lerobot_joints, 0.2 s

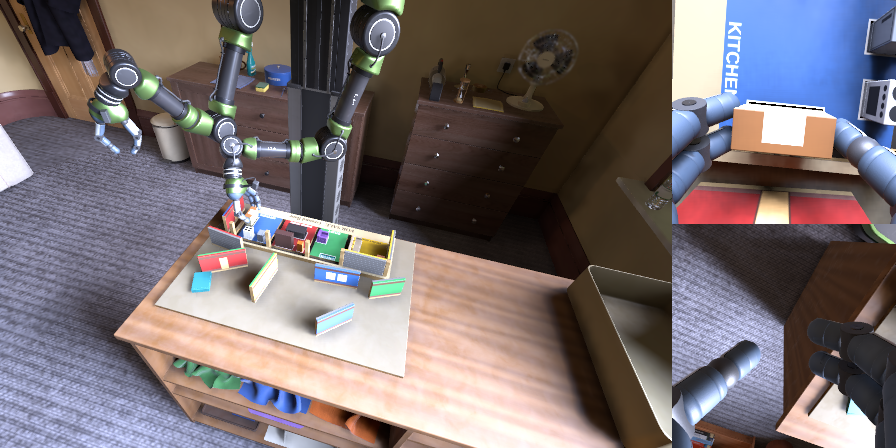R joints 21 17 123 -22 -105 -158, 490 -423 303, 0 0 -100, -56 83 0, 30, tips 0 -24 146, 12 23 146, -12 23 147. L joints -57 11 87 -41 -91 -132, 388 -82 70, -5 33 -94, 100 5 -4, 53, tips 0 35 145, 12 -35 146, -12 -35 147. Torso joints 669. Base. Camera 1136 393 825, -72 -15 -68, -28 96 8
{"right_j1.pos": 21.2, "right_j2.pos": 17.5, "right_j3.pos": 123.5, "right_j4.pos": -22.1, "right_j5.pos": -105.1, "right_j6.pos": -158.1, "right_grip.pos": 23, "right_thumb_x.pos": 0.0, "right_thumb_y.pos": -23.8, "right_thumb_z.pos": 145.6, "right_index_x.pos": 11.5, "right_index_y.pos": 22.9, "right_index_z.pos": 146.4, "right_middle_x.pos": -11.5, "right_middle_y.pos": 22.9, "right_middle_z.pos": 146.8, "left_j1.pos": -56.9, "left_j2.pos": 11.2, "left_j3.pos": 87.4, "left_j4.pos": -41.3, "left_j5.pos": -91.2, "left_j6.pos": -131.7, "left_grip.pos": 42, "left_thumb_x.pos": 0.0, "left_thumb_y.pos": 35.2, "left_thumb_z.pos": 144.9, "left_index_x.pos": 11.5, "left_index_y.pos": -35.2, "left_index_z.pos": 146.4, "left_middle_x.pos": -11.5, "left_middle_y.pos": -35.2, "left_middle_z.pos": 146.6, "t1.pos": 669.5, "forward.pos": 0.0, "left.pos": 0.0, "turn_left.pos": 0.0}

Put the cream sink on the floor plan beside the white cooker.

{"right_j1.pos": 21.2, "right_j2.pos": 17.5, "right_j3.pos": 123.5, "right_j4.pos": -22.1, "right_j5.pos": -105.1, "right_j6.pos": -158.2, "right_grip.pos": 23, "right_thumb_x.pos": 0.0, "right_thumb_y.pos": -23.7, "right_thumb_z.pos": 145.6, "right_index_x.pos": 11.5, "right_index_y.pos": 23.4, "right_index_z.pos": 146.4, "right_middle_x.pos": -11.5, "right_middle_y.pos": 22.5, "right_middle_z.pos": 146.7, "left_j1.pos": -57.2, "left_j2.pos": 11.0, "left_j3.pos": 86.5, "left_j4.pos": -42.1, "left_j5.pos": -90.4, "left_j6.pos": -130.6, "left_grip.pos": 31, "left_thumb_x.pos": 0.0, "left_thumb_y.pos": 24.1, "left_thumb_z.pos": 143.1, "left_index_x.pos": 11.5, "left_index_y.pos": -26.4, "left_index_z.pos": 145.3, "left_middle_x.pos": -11.5, "left_middle_y.pos": -26.5, "left_middle_z.pos": 145.5, "t1.pos": 669.5, "forward.pos": 0.0, "left.pos": 0.1, "turn_left.pos": 0.0}
